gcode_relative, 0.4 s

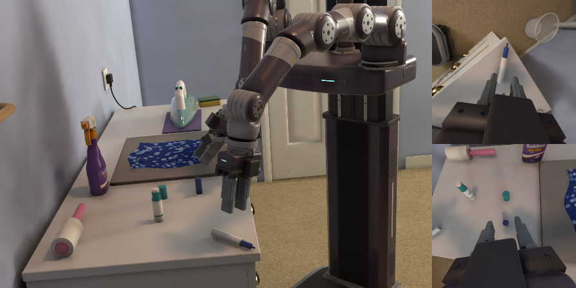R 514 -96 105, 57 -34 -75, -51 -86 0, 46. L 672 159 88, 21 -6 -98, 98 -2 21, 32. Camera 1481 937 608, -67 -67 -32, -69 72 -8

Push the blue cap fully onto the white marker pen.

T1 G91 G1 X0.4 Y0.3 Z-19.7
T2 G91 G1 X0.2 Y0.0 Z-19.5
